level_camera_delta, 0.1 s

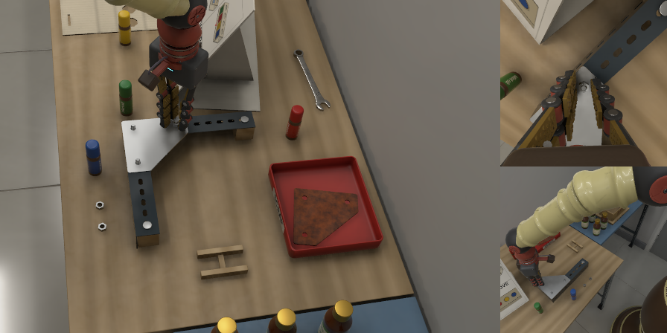R -29 1013 861, 0 100 0, 85 0 -52, 19. Camera 1079, 9 80 60, 99 -11 0

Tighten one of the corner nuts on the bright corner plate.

R500500500500448500500
